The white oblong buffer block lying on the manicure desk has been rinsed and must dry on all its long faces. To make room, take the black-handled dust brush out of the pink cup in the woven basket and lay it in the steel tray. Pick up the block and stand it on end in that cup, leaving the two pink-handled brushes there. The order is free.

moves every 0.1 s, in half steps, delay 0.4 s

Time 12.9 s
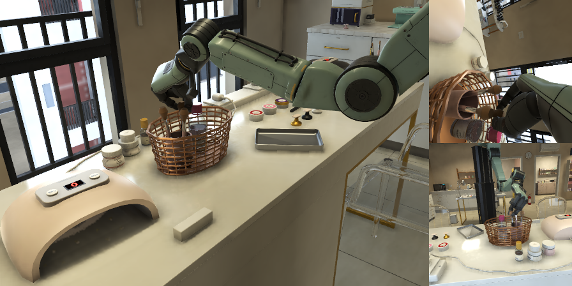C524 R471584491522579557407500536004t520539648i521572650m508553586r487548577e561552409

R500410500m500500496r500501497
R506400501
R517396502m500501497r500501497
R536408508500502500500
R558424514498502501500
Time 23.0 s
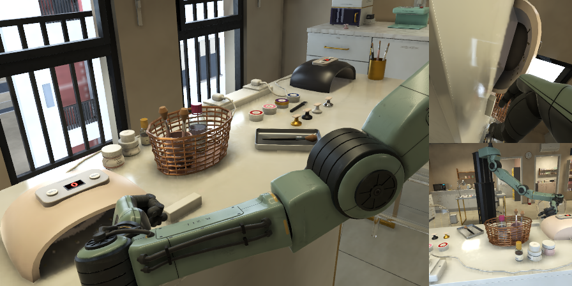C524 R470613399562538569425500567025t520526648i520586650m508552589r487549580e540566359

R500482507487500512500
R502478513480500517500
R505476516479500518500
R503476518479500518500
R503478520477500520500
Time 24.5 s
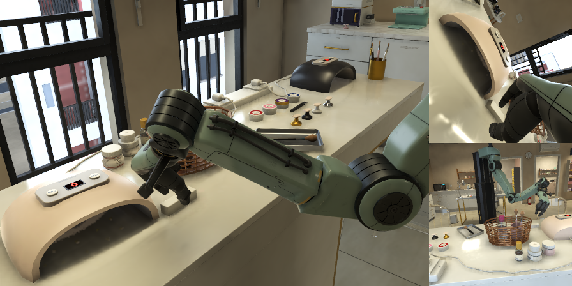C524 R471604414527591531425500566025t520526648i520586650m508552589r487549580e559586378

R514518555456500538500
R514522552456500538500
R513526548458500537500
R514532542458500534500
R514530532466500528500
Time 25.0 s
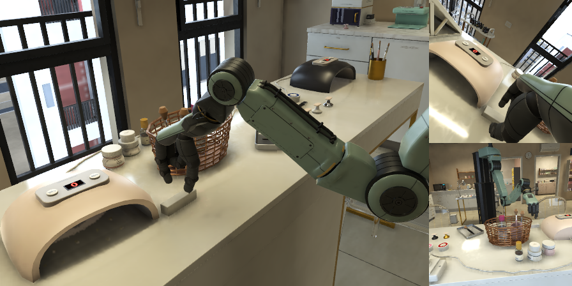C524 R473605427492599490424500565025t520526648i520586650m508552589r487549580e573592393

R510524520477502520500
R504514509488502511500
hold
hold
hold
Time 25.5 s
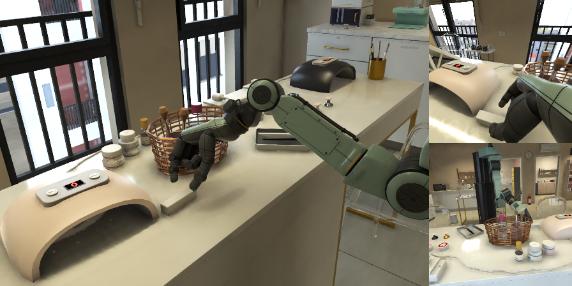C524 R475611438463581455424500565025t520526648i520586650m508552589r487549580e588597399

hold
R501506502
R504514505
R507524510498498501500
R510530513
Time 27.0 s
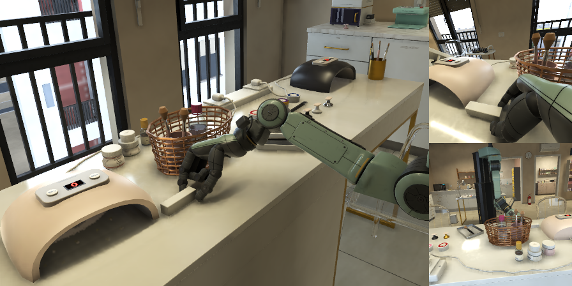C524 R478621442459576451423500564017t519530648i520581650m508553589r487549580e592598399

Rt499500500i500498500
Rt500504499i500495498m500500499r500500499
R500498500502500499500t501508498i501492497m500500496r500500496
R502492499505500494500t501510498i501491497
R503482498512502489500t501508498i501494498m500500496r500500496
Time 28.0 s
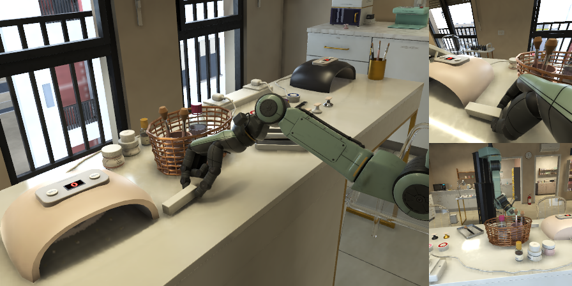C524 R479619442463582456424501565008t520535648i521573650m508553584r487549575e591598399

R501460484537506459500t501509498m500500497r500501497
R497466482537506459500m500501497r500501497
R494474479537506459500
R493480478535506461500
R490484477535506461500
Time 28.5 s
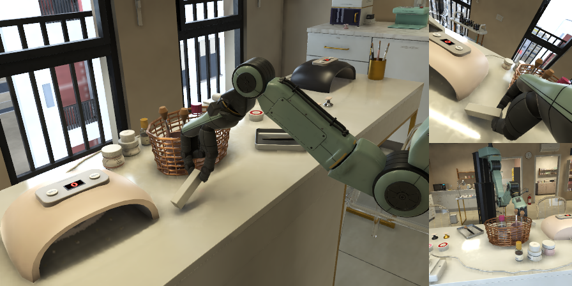C524 R482608441490598483429504570007t519536648i521572649m508553579r487550570e579594398

R488490477537506459500
R486496475537506459500
R485502474537506459500
R488508477534506462500
R491512482529506468500
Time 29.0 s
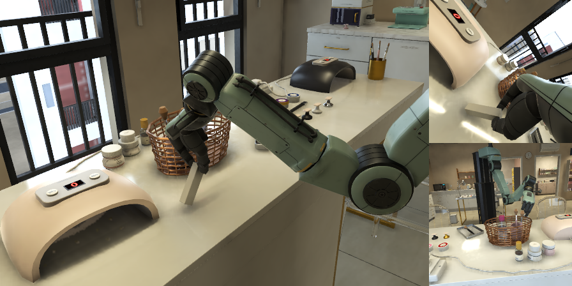C524 R483601437529594519436504577007t519537648i521571649m509554576r487551568e563587391

R498514487522504476500
R501512494513502488500
R502506499506500495500
R503502500t502507499i501494499r500501500
Rt501503499i500497499
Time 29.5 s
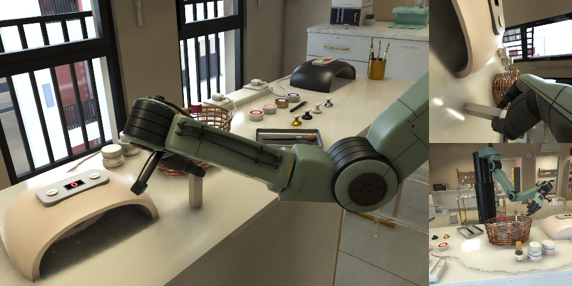C524 R481601432559569541442501582007t519537648i521571649m509554576r487551568e551579382

Rt501502500i500497500m500499502r500500502
Rm500499503r500499503
Ri500497499r500499502
R500502500t500501499i500499499m500501499r500500499
Rt500500499i500500499m500500498r500501498
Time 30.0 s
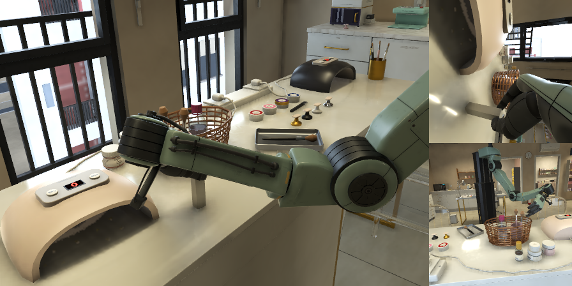C524 R481602432562565544442500582008t520536648i521572650m509554576r487552568e550578380

Rm500500498r500501498
Rt500499500i500501500m500500499
hold
Rt501497500i500503500
Rt501494500i499508500m500500502r500499503
Rt500495500m500500505r500498507
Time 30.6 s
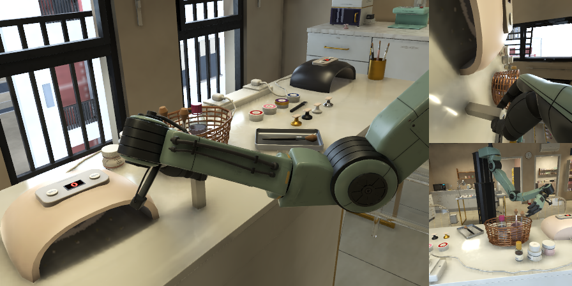C524 R481603432562565544442500582011t519534648i521574650m509553576r487552568e550578380

Rt499498500m500498509r500497508
Rt500501500i500501500m499499509r500498507
Rt500501501m499498505r500499505
Rm500500503
Rm500501503
Rm500501502
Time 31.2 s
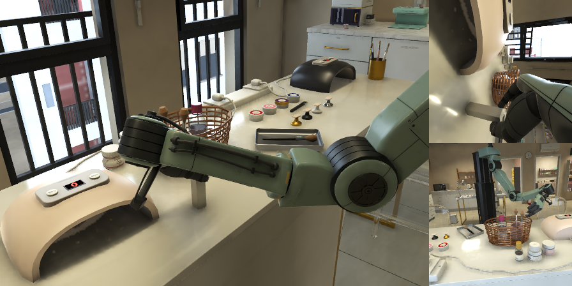C524 R481603432562565544442500582019t520529648i520583650m509552583r487549575e550578380

R500498500496500505500m500501502
R503496500490500513500
R507496502481500524500
R508494504475500537500
R509492506470500543500
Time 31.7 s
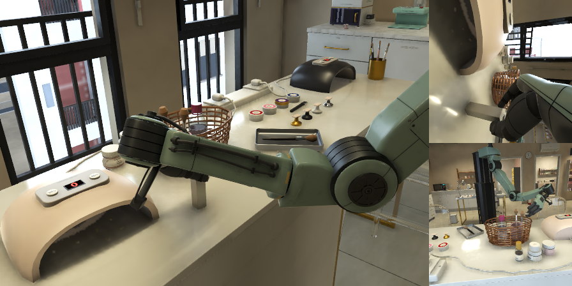C524 R481603432562565544442500582019t520530649i520583650m508552589r487548579e550578380

R509494506467500545500
R509496506467500545500
R510496507467500545500
R510496507468502544500
R509498506472502539500t500503500i500499500
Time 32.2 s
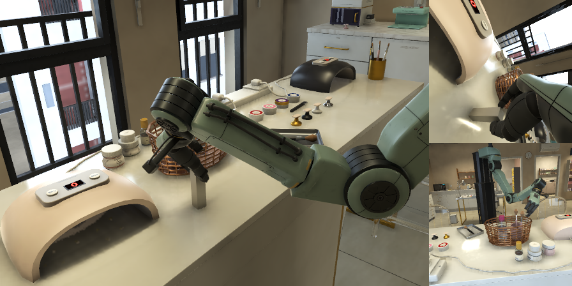C524 R482602432538589527442500582019t520530649i520583650m508552590r487548579e558584384

R508500504479500528500t500506500i500496500
R504500502486500518500t500506500i500496500
R501500502493500510500t500506500i500495500
Rt499505500i500495500
Rt500501500i500499500
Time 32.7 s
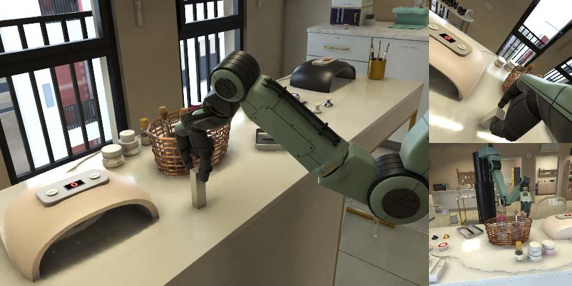C524 R483602432499600500442500582017t520531649i520582650m508552590r487548579e572592390

Rt500504499i500496499m500500499
Rt501508497i501493498m500500496r500501497
Rt501510497i501490497r500500496
Rm500500496
Rt501509498i502490498m500500496r500500497
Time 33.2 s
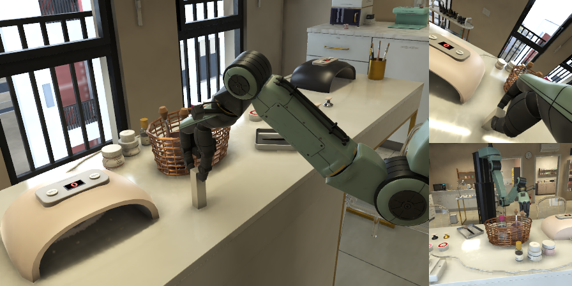C524 R483602432493600495442500582010t519537649i520578650m508553590r487548579e576594391

R500498500i501491498m500500496r500500497
R500490500m500500496r500500497
R500476503500498500500m500500496r500501497
R496454511500494500500m500500496r500501497
R494432522500488500500t501509498m500500497r500501497
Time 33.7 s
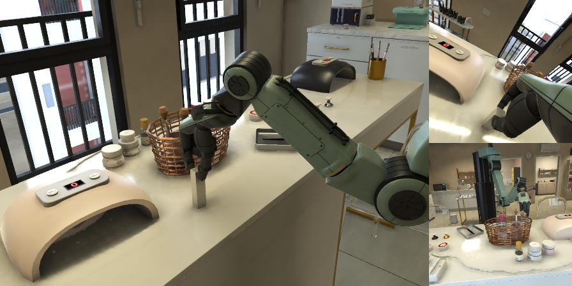C524 R483602432493600495442500582006t520539648i521575650m508553583r487549574e576594391

R491414537500480500500i502491498m500501497r500501497
R489408551499476498500
R486406561499476498500
R483410568500476500500i501491497r500502499
R484412575500474500500
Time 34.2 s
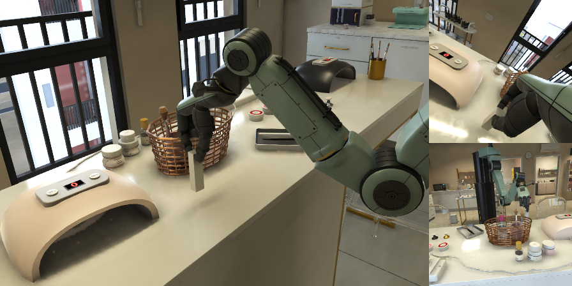C524 R482590436493600495437499577005t520540648i521575650m509553578r487550569e571591394

R482416579500474500500
R482422582498476501500
R481430584500476503500
R479442588501476502500
R479458588501478502500
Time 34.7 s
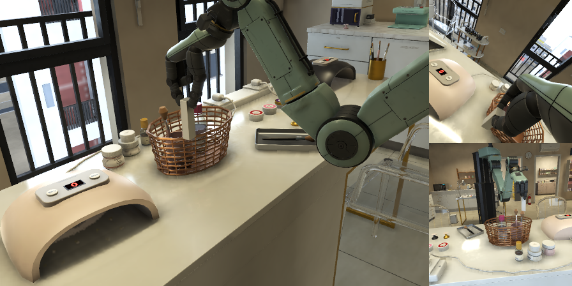C524 R478565454495600493420500560005t520540649i521574650m509554576r487552567e556576413

R481482584500480503500
R483502573500484503500
R489512551501488502500
R492514529
R496510511501498502500
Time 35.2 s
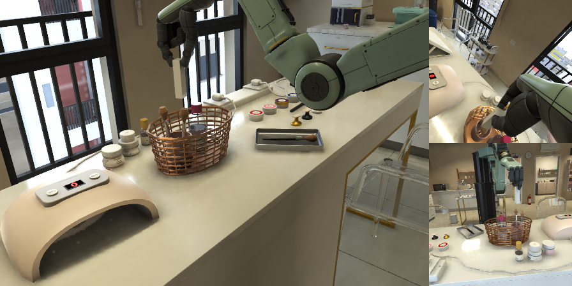C524 R473549477497600492408501540005t520540649i521574649m509554576r487552567e550555433

hold
R500502500501500502500
hold
R499502498
R499508498
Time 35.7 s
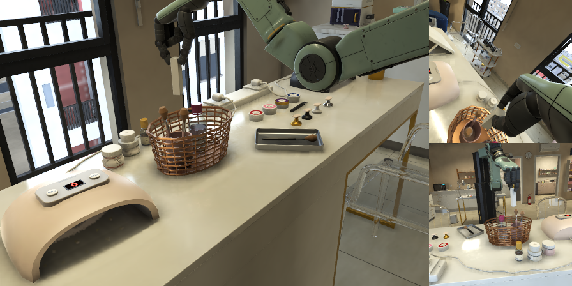C524 R470551487498600491405501532005t520540649i521574649m509554576r487552567e551548441

R499520498t502509497i501492498
R499536498499502498500
R498550497
R496558495
R498560494
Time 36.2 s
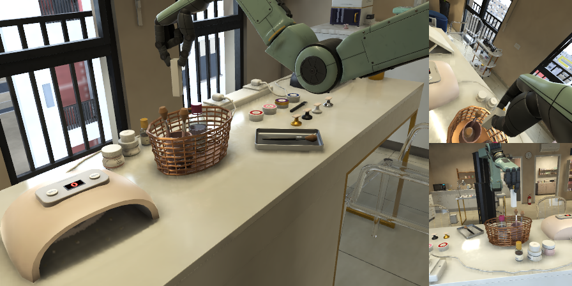C524 R470553487497600492405500532005t520540649i521574649m509554576r487552567e551549440

R499560496
R499558496
R499554496
R500548497
R501540502
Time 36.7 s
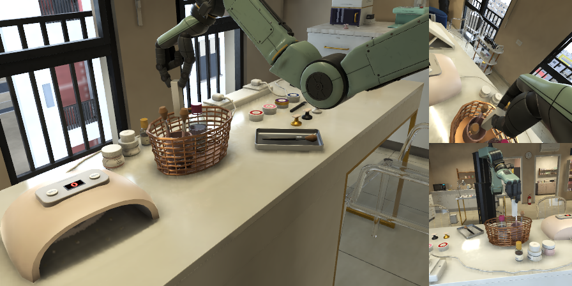C524 R470568486498600491406501533005t521540648i521575650m509554576r487552567e554556437

R501538504
R502538506
R502540503
R501542502
R500542500
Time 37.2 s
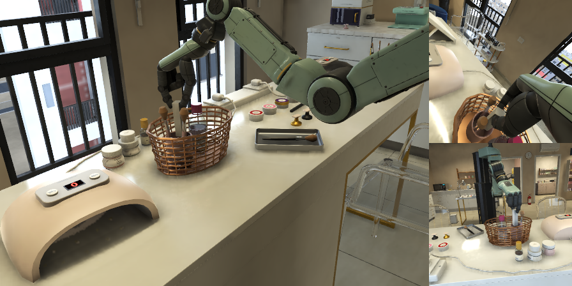C524 R470581486498600491406501533005t521540648i521575650m509554576r487552567e557563434

R500538500
R500534500
R500528500
R500522500
R500514500
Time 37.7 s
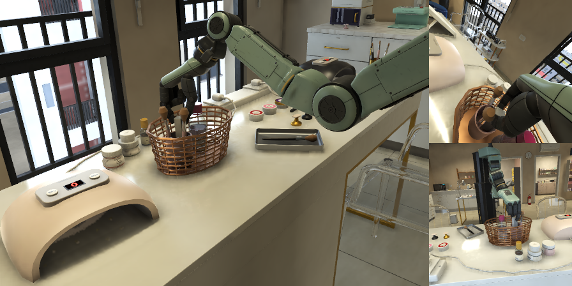C524 R470592487498600491406501533005t521540648i521575650m509554576r487552567e559566432

R502508499
hold
hold
hold
R500502500t500504499i500495499
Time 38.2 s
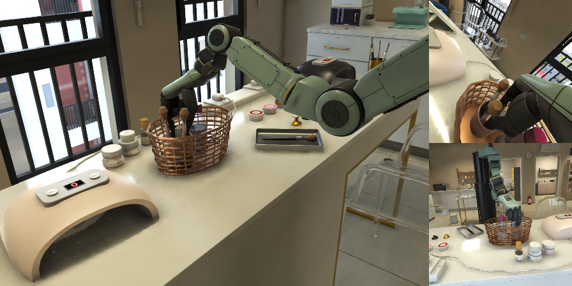C524 R470598487498600491406501533005t521540648i521575650m509554576r487552567e561568431

R500504500t500499500i500499500
Ri500501500
hold
Rt500500499i500501500
Rt500499500i500501500
R500494500t500497500i500502500
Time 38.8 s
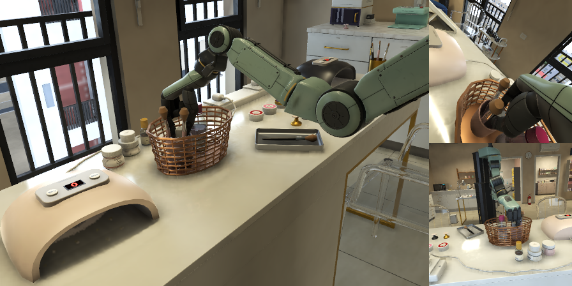C524 R470599487498600491406501533007t521539648i521576650m509554576r487552567e561569430

R500486500i500502499
R500476500
R500466500t500498500m500499505r500498504
R500454500m500500507r500497508
R500446500t499498501i499500501m500500507r500497508
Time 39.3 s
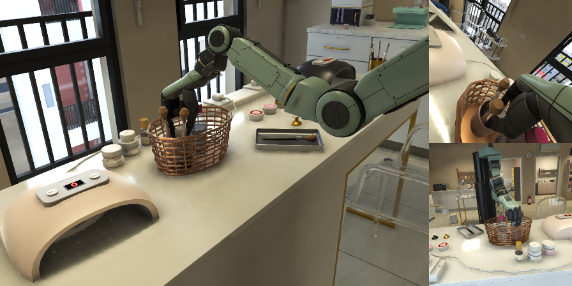C524 R470598487498600491406501533011t520536648i521579650m508554576r487552567e561569431

R500440500m499499507r500499507
R500438500t499496500i499503500r500499505
R503434500t500494500i499505500m500499504r500500503
R510432503m500500503
R522430506r500500501
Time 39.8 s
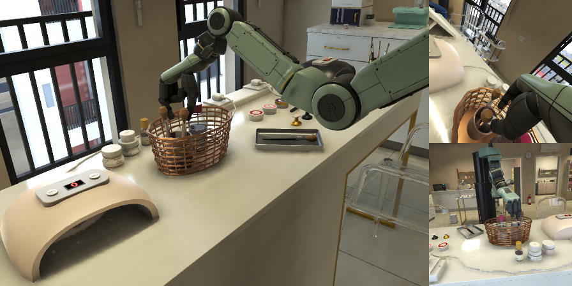C524 R470589487498600491406501533014t520534648i521580650m509553583r487549574e559566432

R537430509
R554440515
R564454519
R555470516
R538482511
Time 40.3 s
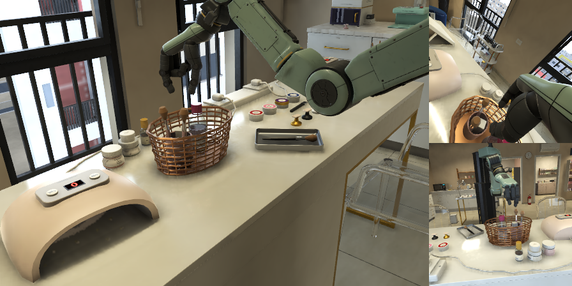C524 R473569488497600492406500533022t519527649i520585650m508552589r487548580e556559436

R519494506
hold
R499500498
hold
hold
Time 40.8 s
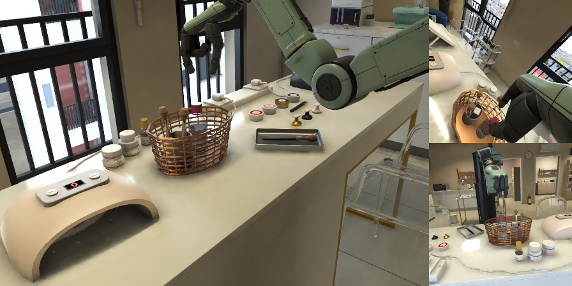C524 R487559492497600492406500533022t519527649i520585650m508552589r487548580e561558442

hold
R500500500
hold
hold
hold
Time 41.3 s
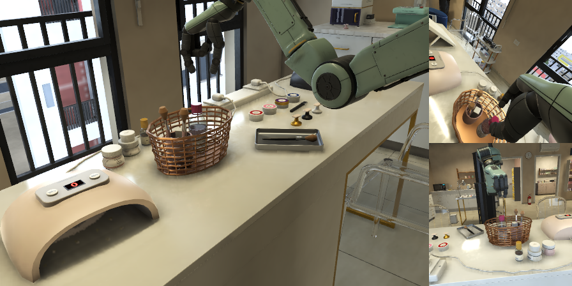C524 R487559492498600491406501533022t519527649i520585650m508552589r487548580e561558442

hold
hold
hold
hold
hold
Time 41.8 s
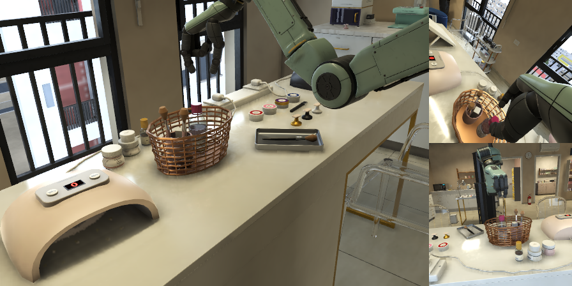C524 R487559492498600491406501533022t519527649i520585650m508552589r487548580e561558442

done
